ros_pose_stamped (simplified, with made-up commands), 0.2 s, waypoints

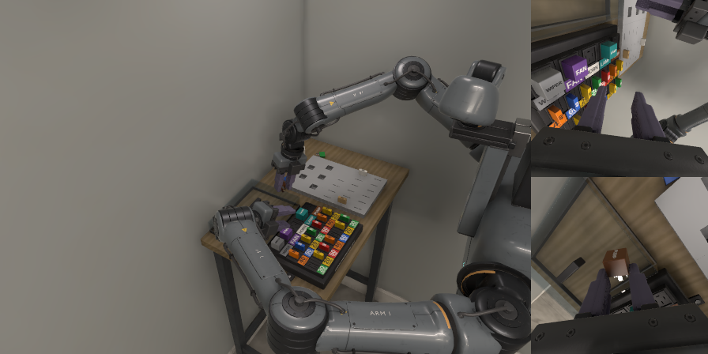R 630 -115 102, 18 15 -97, -57 -79 -23, 29. L 538 44 145, -34 -82 -47, -17 -44 88, 37. Base. Camera 170 738 948, 40 -66 -64, -88 -47 -7
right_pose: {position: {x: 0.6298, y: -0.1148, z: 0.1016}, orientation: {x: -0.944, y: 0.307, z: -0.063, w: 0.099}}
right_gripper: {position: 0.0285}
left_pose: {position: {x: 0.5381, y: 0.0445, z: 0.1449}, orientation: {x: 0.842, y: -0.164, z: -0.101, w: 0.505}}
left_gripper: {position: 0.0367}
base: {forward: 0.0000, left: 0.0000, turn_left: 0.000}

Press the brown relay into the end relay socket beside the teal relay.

right_pose: {position: {x: 0.5992, y: -0.0890, z: 0.1087}, orientation: {x: -0.989, y: 0.072, z: -0.074, w: 0.105}}
right_gripper: {position: 0.0231}
left_pose: {position: {x: 0.5383, y: 0.0444, z: 0.1452}, orientation: {x: 0.842, y: -0.164, z: -0.101, w: 0.505}}
base: {forward: 0.0000, left: 0.0002, turn_left: 0.000}
